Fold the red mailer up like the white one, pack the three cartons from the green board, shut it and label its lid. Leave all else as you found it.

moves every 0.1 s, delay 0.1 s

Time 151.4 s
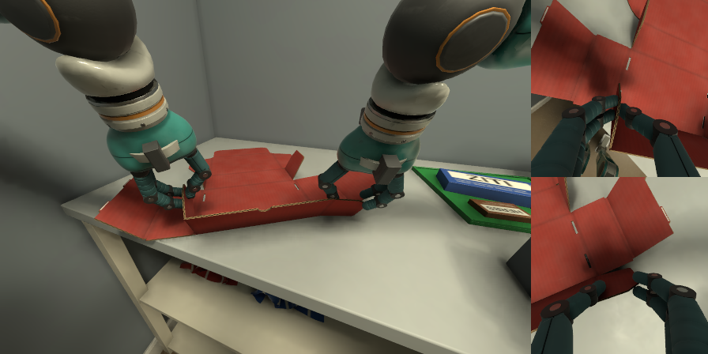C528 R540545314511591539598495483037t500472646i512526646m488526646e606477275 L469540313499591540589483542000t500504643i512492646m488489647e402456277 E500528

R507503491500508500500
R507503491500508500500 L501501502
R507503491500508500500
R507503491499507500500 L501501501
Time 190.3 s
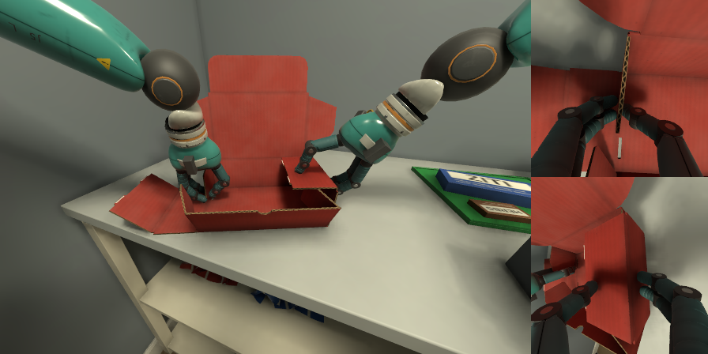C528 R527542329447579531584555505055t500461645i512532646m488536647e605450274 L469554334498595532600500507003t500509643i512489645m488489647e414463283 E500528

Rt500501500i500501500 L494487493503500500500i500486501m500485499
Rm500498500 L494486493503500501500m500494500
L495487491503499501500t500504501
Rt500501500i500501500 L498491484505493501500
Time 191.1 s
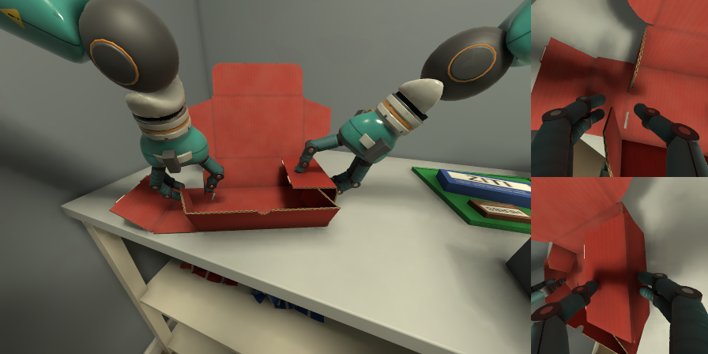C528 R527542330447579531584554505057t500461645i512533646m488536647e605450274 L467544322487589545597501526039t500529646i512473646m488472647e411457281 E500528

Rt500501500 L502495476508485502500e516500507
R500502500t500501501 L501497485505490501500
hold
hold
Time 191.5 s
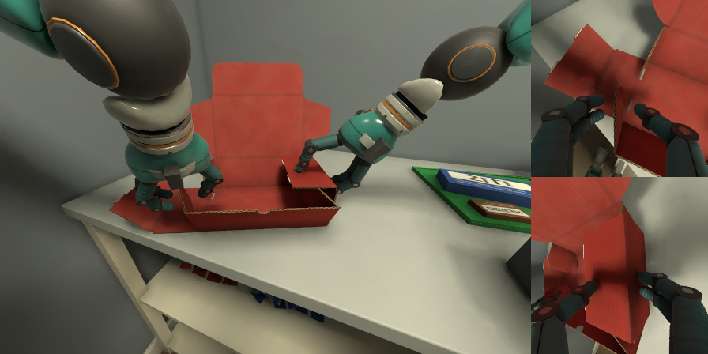C528 R527542330447579531584554505058t500460645i512533646m488536647e605450274 L467542314477584550591499542039t500529646i512472646m488472647e415457283 E500528

Rt500501500 L500501500
Lt500496500i500503501m500505500
Lt500495500i500504501m500506500
Lt500495500i500504500
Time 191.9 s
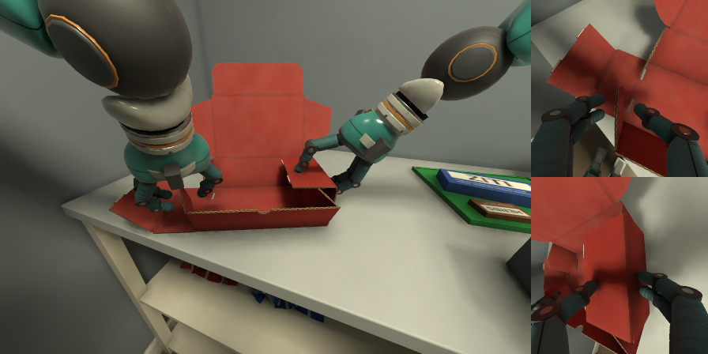C528 R527542329447579531584555505057t500460646i512533646m488536647e605450274 L467542314477584550591499542036t500527646i512473647m488474647e415457283 E500528

Lt500495500i500506500m500506500
Lt500495500i500506500m500506500
Lt500495500m500506500
Lt500495500i500506500m500506500
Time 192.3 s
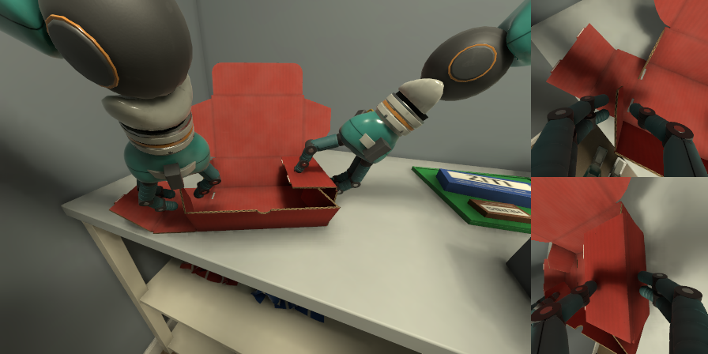C528 R527542329447579531584555505058t500460646i512533646m488536647e605450274 L467542314477584550591499542024t500521646i512479647m488480647e415457283 E500528

Lt500495500i500506500m500506500
Lt500495500i500506500m500506500
Lt500495500i500506500m500506500
Lt500495500i500506500m500506500
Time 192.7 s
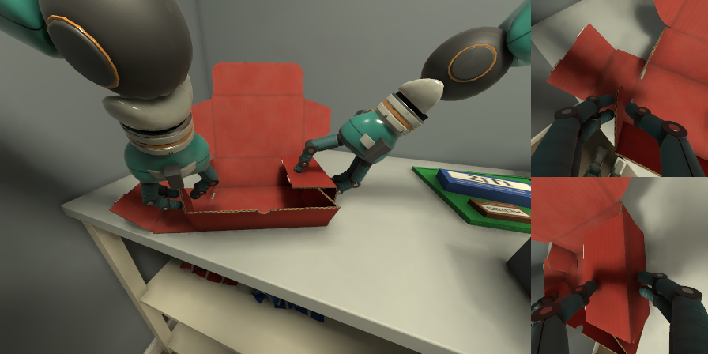C528 R527542329447579531584555505058t500460646i512533646m488536647e605450274 L467542314477584550591499542012t500515645i512486647m488487647e415457283 E500528

Lt500495500i500506500m500506500
Lt500495500i500506500m500506500
Lt500495500i500506499m500505499
Lt500499500i500502499m500502499
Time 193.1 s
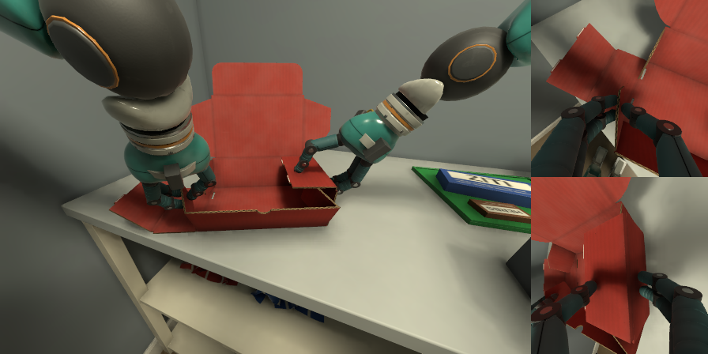C528 R527542329447579531584555505058t500460646i512533646m488536647e605450274 L467542314477584550591499542001t500510646i512492647m488493647e415457283 E500528

Lt500488494i500510495m500511495
Lt500476485i500519490m500520489
Lt500468478i500525485m500526484
Lt500470479
Li500525486m500526485
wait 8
L501501504496503499500
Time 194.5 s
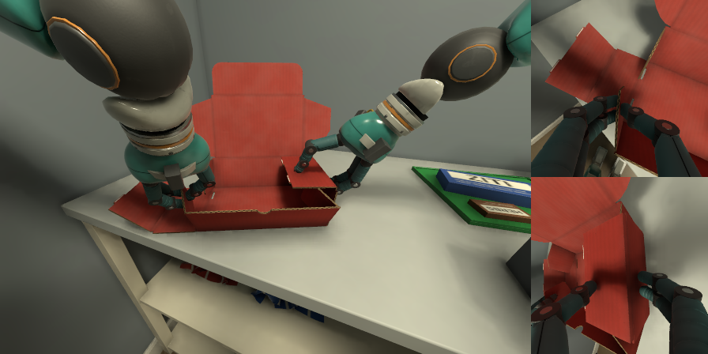C528 R527542329447579531584555505058t500460646i512533646m488536647e605450274 L467542314477584550591499542000t500507644i512494646m488494646e415457283 E500528

L502501508493506498500
L502501509492508497500
L502502509492508496500
L502503509492507496500
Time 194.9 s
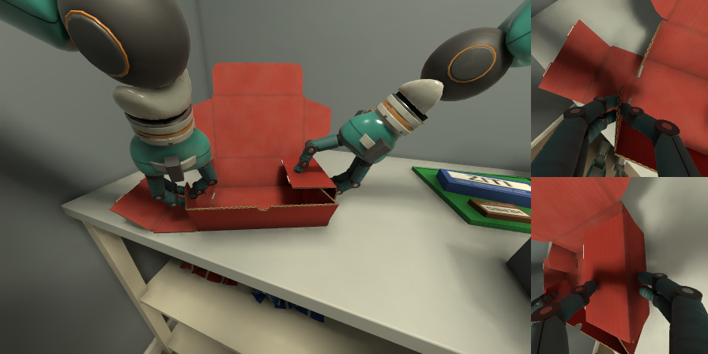C528 R527542330447579531584555504058t500460646i512533646m488536647e605450274 L468542316484589543594500534000t500507644i512494646m488494646e412456281 E500528

L502503509492506497500
L502504510491506497500
L502505510491507497500
L502505509492506497500
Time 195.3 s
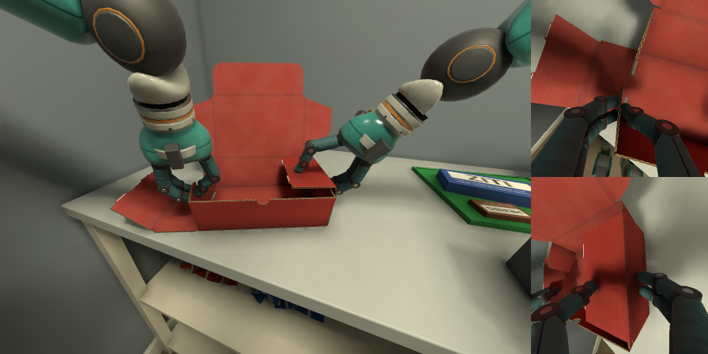C528 R527542330447579531584554504058t500460646i512533646m488536647e605450274 L469544320492595531597500524000t500507644i512494646m488494646e410457281 E500528

L502505507492505498500
L502506507492505498500
L502506506493505498500
L502506506493505498500
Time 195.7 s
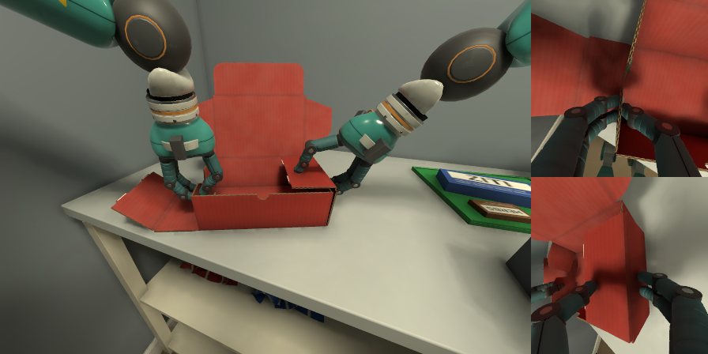C528 R527542330447579531584554504058t500459646i512533646m488536647e605450274 L470546323497598519599500516000t500508644i512495646m488494646e411459281 E500528

L502506505494505499500
L502506504496503499500
hold
hold
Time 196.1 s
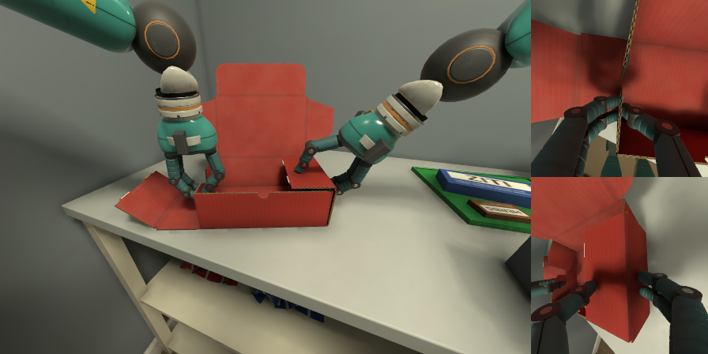C528 R527542330447579531584554504058t500460646i512533646m488536647e605451274 L470546324499599512599500510000t500507644i512494646m488494646e412460282 E500528

hold
Lt500484492i500512495m500514494
L501504501t500501500i500501500m500501500
L501503501t500502500i500499500m500499500
L500503502501500500500t500503500i500498500m500498500
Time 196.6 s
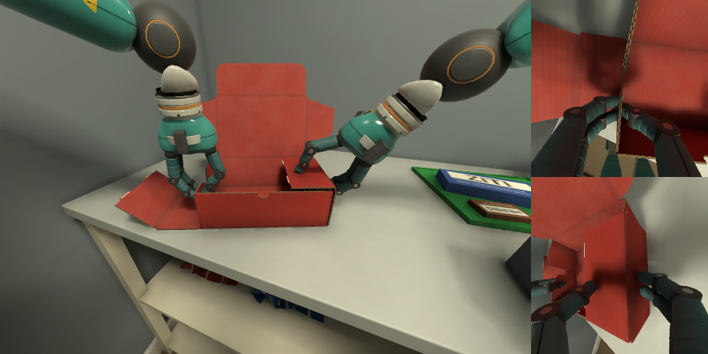C528 R527542329447579531584554504058t500459646i512533646m488536647e605450274 L471546324499599512599499510000t500509645i512493646m488492647e412460282 E500528

L499503508503502501500t500503500i500496500m500497500
L497503513506503501500t500508500i500491500m500491499
L497503516507504501500t500512500i500487500m500487499
L497504516507504501500t500509501m500489500
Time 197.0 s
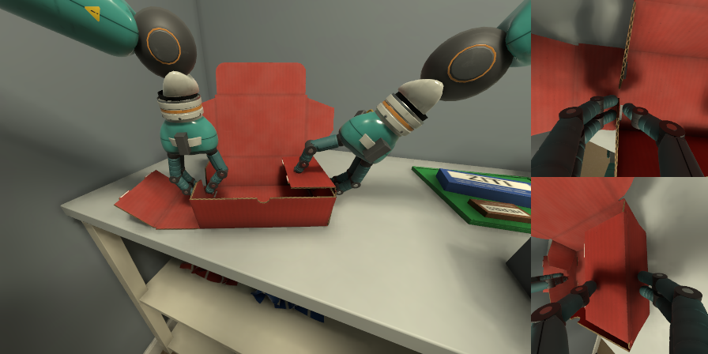C528 R527542329447579531584554504058t500459646i512533646m488536647e605450274 L470547329499598519600500506014t500517645i512486646m488485646e412461282 E500528

L500504515507503500500
L501505514506501500500m500498501e505501502
L502506514506500500500t500501500
L502505513505500500500
